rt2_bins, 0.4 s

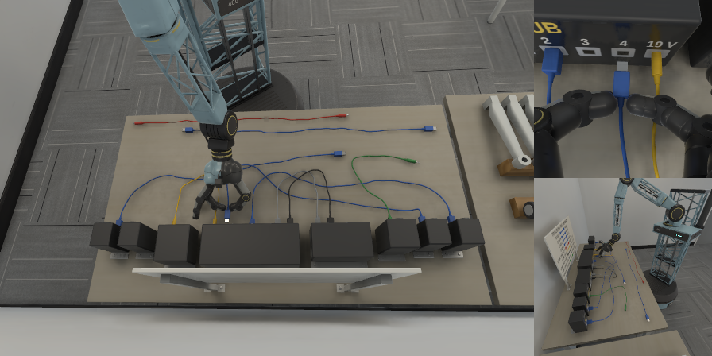R 655 -403 48, 56 -38 -74, -55 -83 1, 9, tips 0 -18 160, 30 94 177, 0 13 161, -30 103 173. Base. Camera 992 -383 976, -36 14 -92, 53 85 -7

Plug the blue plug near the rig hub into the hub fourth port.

0 133 125 125 128 128 128 255 128 123 132 128 125 129 128 136 135 128 126 129 128 128 128
